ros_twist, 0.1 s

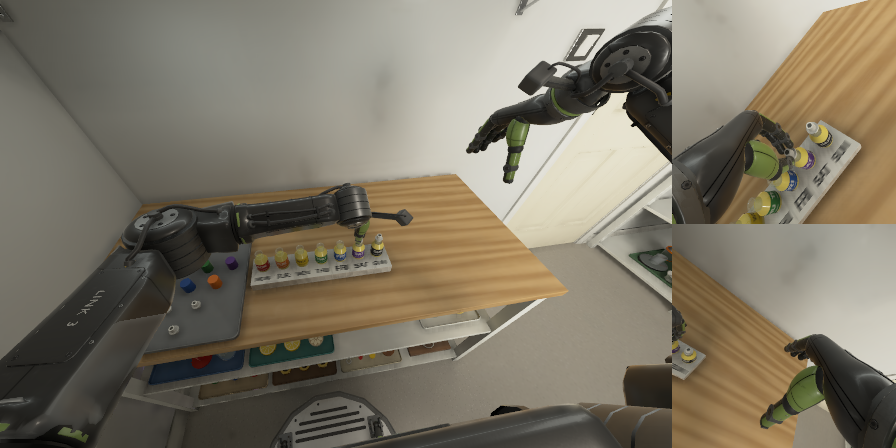R 468 -393 1120, 0 0 -100, 100 0 0, 96, tips 15 -12 123, 21 106 124, 4 106 125, -13 107 122, -28 104 102. L 500 -141 892, 0 0 -100, -94 34 0, 9, tips 15 -35 125, 24 -59 126, 6 -58 125, -10 -41 60, -21 -40 55. Base. Camera 103 -16 1360, 69 -10 -71, -15 -99 0

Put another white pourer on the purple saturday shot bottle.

right_twist: {linear: {x: 0.000, y: 0.000, z: 0.000}, angular: {x: 0.00, y: 0.00, z: 0.00}}
right_gripper: {position: 0.096}
right_thumb: {thumb_x: 0.000, thumb_y: 0.000, thumb_z: 0.000}
right_index: {index_x: 0.000, index_y: 0.000, index_z: 0.000}
right_middle: {middle_x: 0.000, middle_y: 0.000, middle_z: 0.000}
right_ring: {ring_x: 0.000, ring_y: 0.000, ring_z: 0.000}
right_little: {little_x: 0.000, little_y: 0.000, little_z: 0.000}
left_twist: {linear: {x: -0.010, y: 0.052, z: 0.103}, angular: {x: 0.00, y: 0.00, z: 0.00}}
left_gripper: {position: 0.023}
left_thumb: {thumb_x: 0.000, thumb_y: 0.017, thumb_z: 0.000}
left_index: {index_x: -0.001, index_y: -0.017, index_z: -0.001}
left_middle: {middle_x: 0.000, middle_y: -0.019, middle_z: 0.000}
left_ring: {ring_x: 0.001, ring_y: 0.000, ring_z: 0.018}
left_little: {little_x: 0.000, little_y: 0.000, little_z: 0.000}
cmd_vel: {linear: {x: 0.000, y: 0.000}, angular: {z: 0.00}}
